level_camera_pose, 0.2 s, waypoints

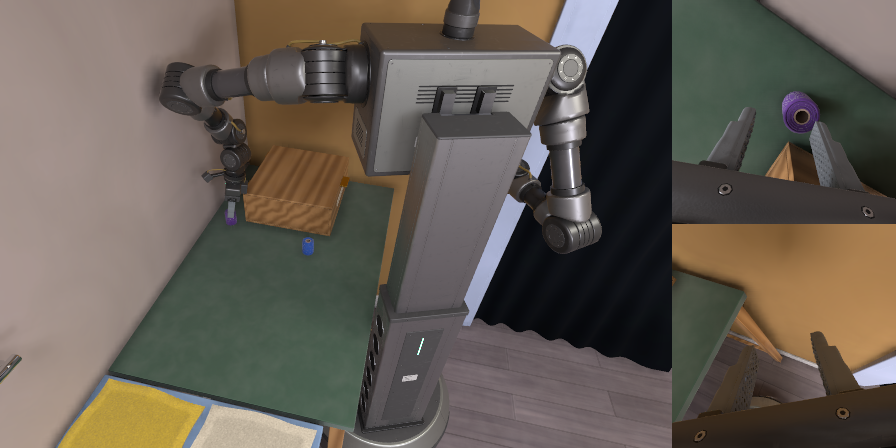R 452 781 1185, -24 72 66, 93 -2 36, 50. L -304 892 1086, -17 99 -2, -13 0 99, 52. Base. Camera 969, 4 65 76, 100 -6 0
R613695546476572566593498536050 L424723521483599498487500599052 B500500500

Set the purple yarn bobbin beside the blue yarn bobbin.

L422723525483598498487500599052
